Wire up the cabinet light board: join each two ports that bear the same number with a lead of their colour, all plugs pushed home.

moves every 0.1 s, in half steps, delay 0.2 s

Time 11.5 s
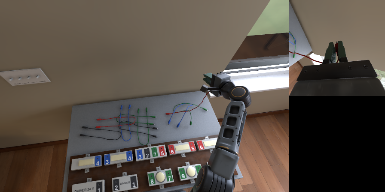C556 R579640378468537587486407534011e559645262

R502452500516498482500
R502458500514500484500
R502468500510500488500
R500480500506500492500
R500492502
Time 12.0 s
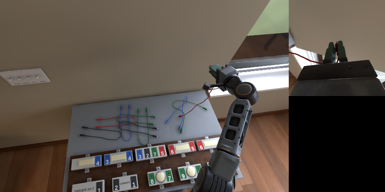C556 R581626377473528592468407519011e559646262

hold
hold
hold
hold
hold
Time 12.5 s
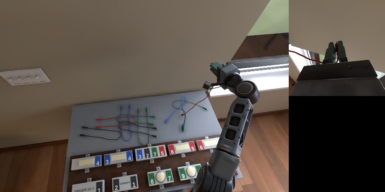C556 R581623377474526593465408516011e560646262

hold
hold
R500498500
R502492500
R502480500502500500500
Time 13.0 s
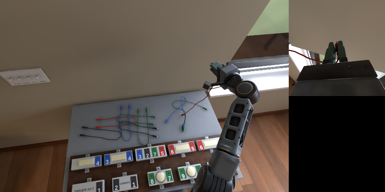C556 R581623377474526593465408516011e560646262

R508452498510504498500
R514424498518510494500
R520400495530514493500
R522392493538516491500
R520410491532514493500
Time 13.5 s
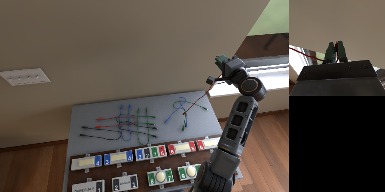C556 R583610377479518596463407509011e561648266

R512444494522510495500
R506474500
R500490500
hold
hold
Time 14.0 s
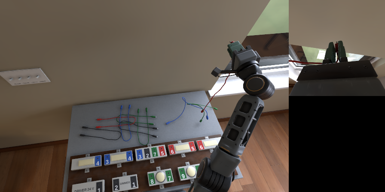C556 R586593375489498599459409493011e564651270

hold
hold
hold
hold
hold
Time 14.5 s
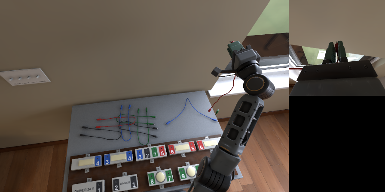C556 R586593375489498599459409493011e564652270

hold
hold
hold
hold
hold
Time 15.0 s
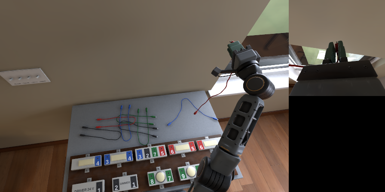C556 R586593375489498599459409493011e564652270

hold
hold
hold
hold
hold
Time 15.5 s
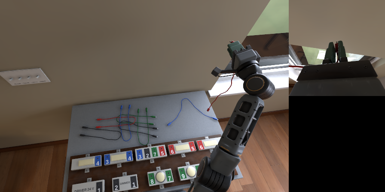C556 R586593375489498599459409493011e564652270

hold
hold
hold
hold
hold
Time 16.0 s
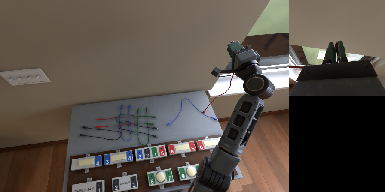C556 R586593375489498599459409493011e564652270

hold
hold
hold
hold
hold
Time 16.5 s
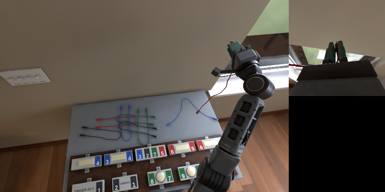C556 R586593375489498599459409493011e564652270

hold
hold
hold
hold
hold
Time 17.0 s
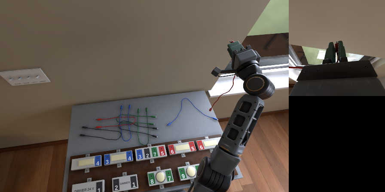C556 R586593375489498599459409493011e564652270

hold
hold
hold
hold
hold
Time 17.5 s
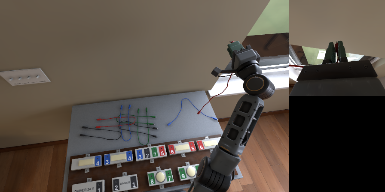C556 R586593375489498599459409493011e564652270

hold
hold
hold
hold
hold
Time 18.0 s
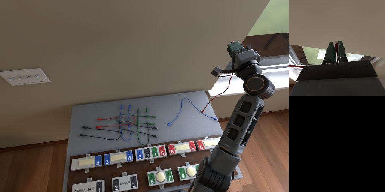C556 R586593375489498599459409493011e564652270

hold
hold
hold
hold
hold
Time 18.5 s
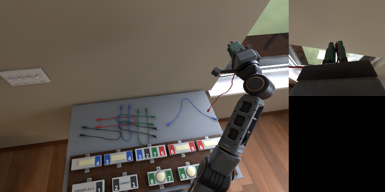C556 R586593375489498599459409493011e564652270

hold
hold
hold
hold
hold
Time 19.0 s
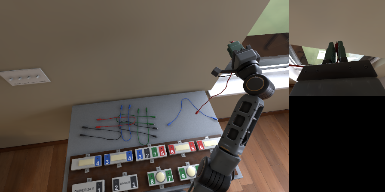C556 R586593375489498599459409493011e564652270

R488502504500498498500
R470504509500494496500
R446516517496490494500
R425532522490488492500
R413552524486486492500
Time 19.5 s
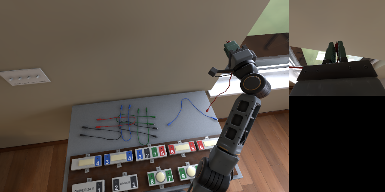C556 R582594377486498599457410492011e563651270

R409568524482484490500
R409576524480482489500
R409578524482480488500
R409576524486480488500
R407572523488480486500
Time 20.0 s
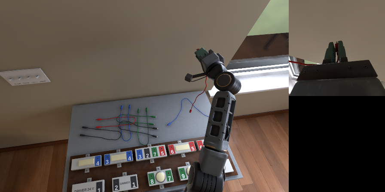C556 R558611384472515595450413498011e553646266

R403570523490480484500
R403566525492480484500
R401556527496478486500
R399548527502478484500
R397532527508478484500
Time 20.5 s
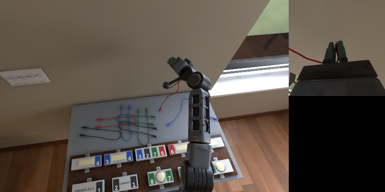C556 R532630390458528586438421495011e547647269

R399520525512480484500
R423526518508484484500
R456536503502488484500
R500556484495494480500
R535576469489498478500
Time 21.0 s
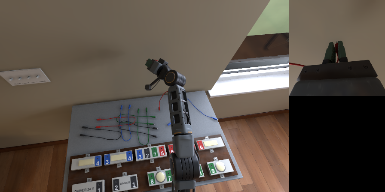C556 R507639397447530580429433479011e539654278

R563580456487502476500
R580576446485504474500
R592566438487504474500
R602558433491506474500
R606552431493506474500
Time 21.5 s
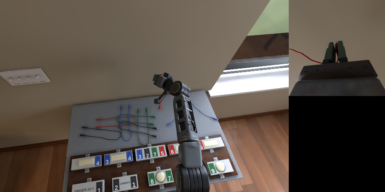C556 R521659386456549576416448485011e542646266

R606550431493506474500
R606550433493508476500
R608548433493508476500
R608548433491508476500
R606550433491508478500
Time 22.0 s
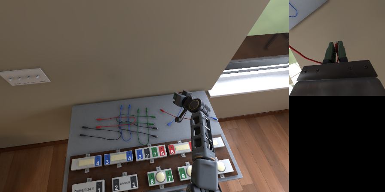C556 R550674367474562574405469492011e546639249

R606550431491508478500
R604550431489508478500
R596558429487506480500
R582568428484502484500
R562580424480500485500
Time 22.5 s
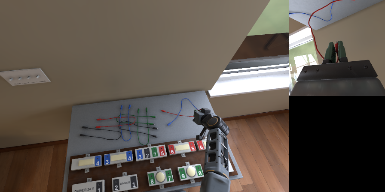C556 R578688348492572569401489500011e547636239

R546594421476496487500
R532602429476492491500
R524604439476492495500
R515594456482494500500
R509576472488494500500
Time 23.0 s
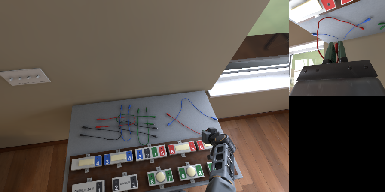C556 R591713328498584554400500497011e548636237

R504550486492496500500
R502526496
R500512500
hold
hold
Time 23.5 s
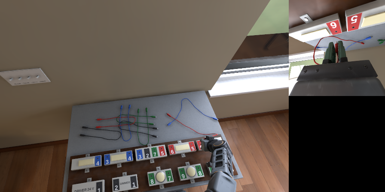C556 R593728323497588547400500494011e553638242

hold
hold
hold
hold
R498516500
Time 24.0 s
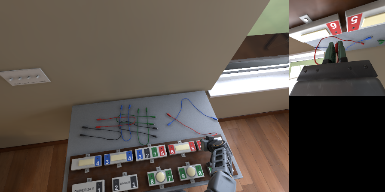C556 R593728323497588547400500494011e553638243

R498532498
R498534498
R500526500
R498520500
R500518500
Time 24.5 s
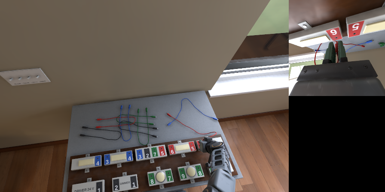C556 R593734323497588547400500494011e555639245

R500516500
R500516500
hold
hold
hold
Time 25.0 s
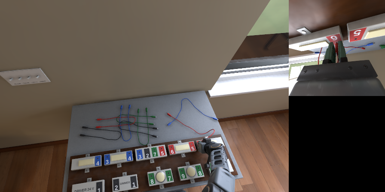C556 R593738323497588548400500494011e557639247

R498512500498512500500
R498514500498524500500
R496516500498528500500
R498520500498524500500
R500520500498504500500
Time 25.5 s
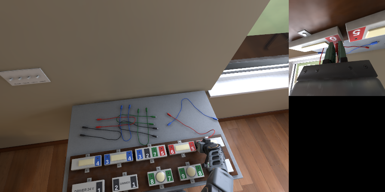C556 R593738323503588548400500505011e556639247

R502518500496484502500
R502518500496474502500
R502518500496474500500
R500518500496484500500
hold
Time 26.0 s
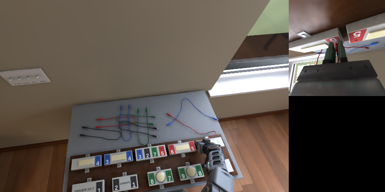C556 R593739323500587549400500499011e556639247

hold
hold
hold
hold
R500510500496500502510
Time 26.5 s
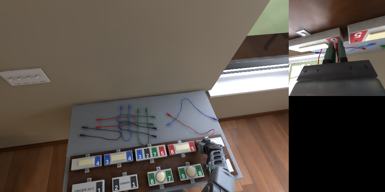C556 R593739323498587549400501494011e557640248

R500502500
R500500500
R500498500
R500492498
R500486496
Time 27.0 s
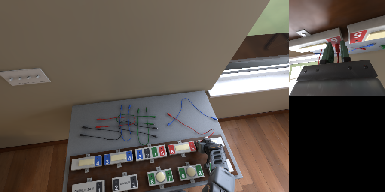C556 R593739323497588547400500494021e557640248

R500472494
R500460492
R498448494504508504500
R496442500506518512540
R490438512509530522500
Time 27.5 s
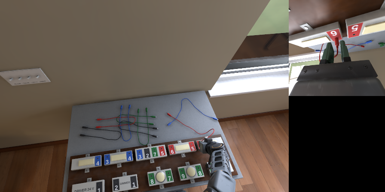C556 R593732321497588548400499495021e554638244

R481436525513542532500
R473438537515546542500
R469442547515546548500
R462452555511544552500
R458460561506540556500
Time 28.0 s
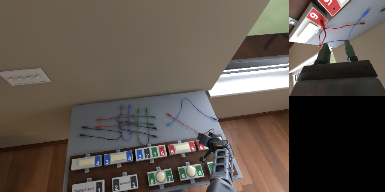C556 R588715327491580559409470528046e549636237

R456470563502536560500
R454482563496534560500
R452496563492534562500
R454506561488532562500
R456516557484530562500
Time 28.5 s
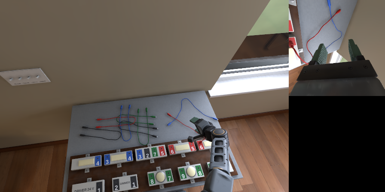C556 R576706344473570566453430554061e551637242

R458526555480530561500
R463536551476528559500
R465540545474528557500
R467544541472528557500
R471546537470528557500
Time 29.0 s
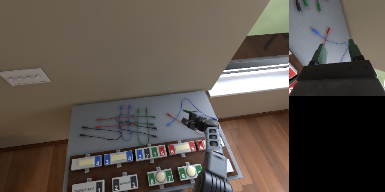C556 R564712359454561565513432573061e556643257

R475552533468528557500
R479552527468528555500
R483550522469526549500
R486546518471522543500
R490534512479516529500
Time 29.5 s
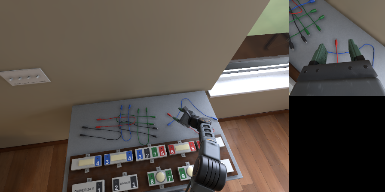C556 R557726369440551562560476577061e560652272

R496520506488510518500
hold
R500502500
R500500500500500500500
hold
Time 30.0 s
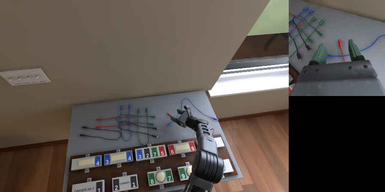C556 R555732371437547562570500571061e562657278

hold
R496508506500498500461
R492518514
R485532524500496500500
R483540530500494500500
R483540528
R486534518502496500500
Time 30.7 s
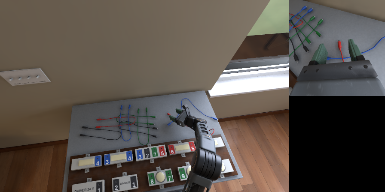C556 R553736374436547560569500573061e562661281

R490526510
R494522506
R496516504
R498510502
R498506502
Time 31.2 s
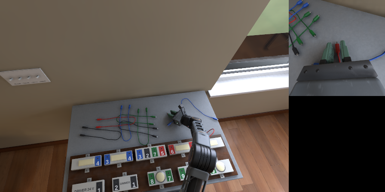C556 R550745378434547559566500575022e562668288

hold
R498502500500500500478
hold
hold
R500502500498500500500
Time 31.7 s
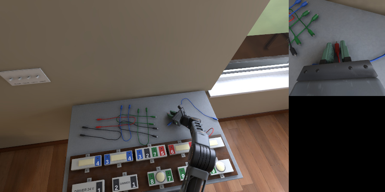C556 R550746379434546559566500575023e562669288

hold
hold
hold
R498502500500500500500
hold
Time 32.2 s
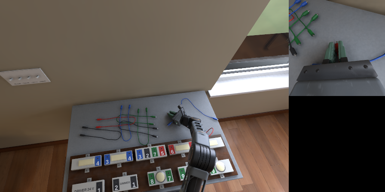C556 R550746379434547559566500575012e562669288

hold
R498496500
R498488500
R498476496500498496500
R498468490500494492500
R497466476501488480500
R495470460501478468500
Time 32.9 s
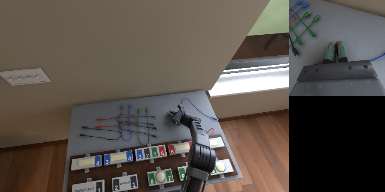C556 R549744378434548558566499575011e562667287

R494476444501470456500
R496482434503464446500
R496484430506460444500
R496484430506458444500
R496484432506456444500
